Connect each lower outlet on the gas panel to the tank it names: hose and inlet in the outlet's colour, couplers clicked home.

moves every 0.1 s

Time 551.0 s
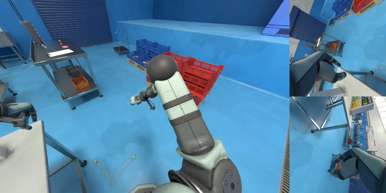C542 R482624371491587549402500481011t512523604i513556605m506537562r491533556e512531314 L397574297480598494528500404011t513477604i513444605m506464563r492466556e460506226 E465541

B526463522
B520470517
B514477513
B509486508
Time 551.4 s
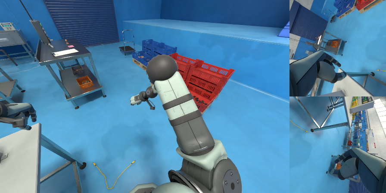C542 R482625371491587549402500481011t512523604i513556605m506537562r491533556e512530313 L397574297480598494528500404011t513477604i513444605m506464563r492466556e460506225 E465541

B504494503
hold
hold
hold
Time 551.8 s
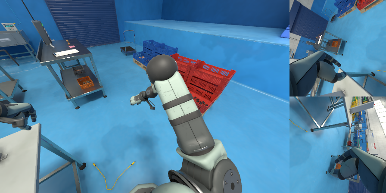C542 R482624371491586549402500481011t512523604i513556605m506537562r491533556e512531314 L397574297480598495528500404011t513477604i513444605m506464563r492466556e460506227 E465541

hold
hold
hold
hold
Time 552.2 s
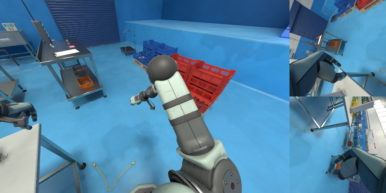C542 R482624372491587549402500481011t512523604i513556605m506537562r491533556e512531314 L397574297480598494527500404011t513477604i513444605m506464563r492466556e460506227 E465541

hold
R500500499 L500500498
R500502499 L500503499
R500506499e500508501 L500506499e498507502
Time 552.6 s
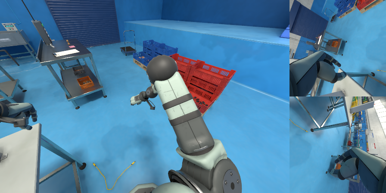C542 R482625372491587549402500481011t512523604i513556605m506537562r491533556e512531315 L397575298480598495528500404011t513477604i513444605m506464563r492466556e460506227 E465541

R500509499e500512500 L500509499e498512501
R500512499e500515500 L500512499e499516501
R500514499e500517500 L500515499e498517501
R500518499e499520500 L500519498e498520501
